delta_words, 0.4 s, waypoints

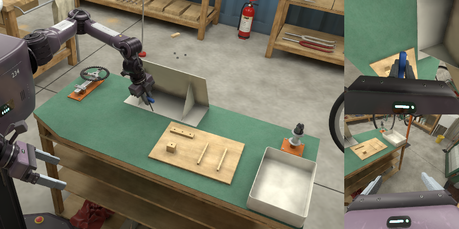R -254 732 670, 78 59 19, 38 -20 -90, 110. L -39 967 1347, 34 94 11, 63 -31 71, 15. Base. Camera 1992, 4 61 79, 100 -7 0

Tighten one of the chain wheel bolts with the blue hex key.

R right 1 down 1 near 4 L right 1 up 1 near 3 tipaway 0 close 15 B475516525
